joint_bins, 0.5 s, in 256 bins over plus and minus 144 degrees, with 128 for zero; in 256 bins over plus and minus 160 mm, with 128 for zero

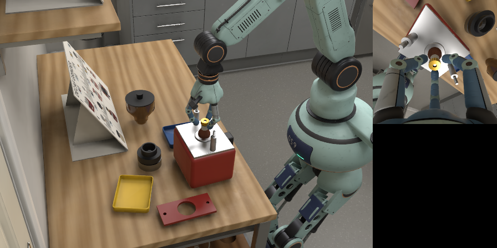R joints 2 11 109 0 50 79, 426 -13 203, 0 -1 -100, 17 -99 1, 34, tips 0 -25 147, 22 13 147, -21 12 147. Torso joints 262. Base. Camera 895 928 1002, -31 -73 -61, -92 38 2

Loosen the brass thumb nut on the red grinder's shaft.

128 128 128 128 128 185 44 128 133 128 124 125 128 131 126 128 128 128 128 128
